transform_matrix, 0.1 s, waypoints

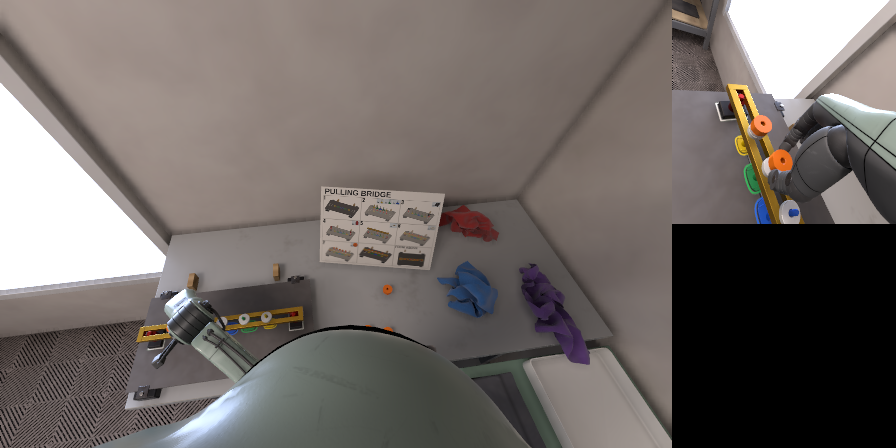R 288 461 136, 2 2 -100, 53 85 3, 15, tips 20 33 148, 21 80 150, 8 54 76, -14 52 67. Base. Head 10 53. Camera 103 13 948, 60 10 -80, 17 -98 0
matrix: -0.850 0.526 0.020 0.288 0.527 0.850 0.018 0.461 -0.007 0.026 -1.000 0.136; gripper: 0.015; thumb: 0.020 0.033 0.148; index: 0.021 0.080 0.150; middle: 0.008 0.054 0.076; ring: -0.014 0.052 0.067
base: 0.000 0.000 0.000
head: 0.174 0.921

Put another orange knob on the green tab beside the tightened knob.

matrix: -0.698 0.716 0.033 0.288 0.716 0.698 0.013 0.460 -0.014 0.033 -0.999 0.137; gripper: 0.000; thumb: 0.021 0.049 0.143; index: 0.023 0.061 0.145; middle: 0.008 0.053 0.077; ring: -0.014 0.051 0.067
head: 0.172 0.921
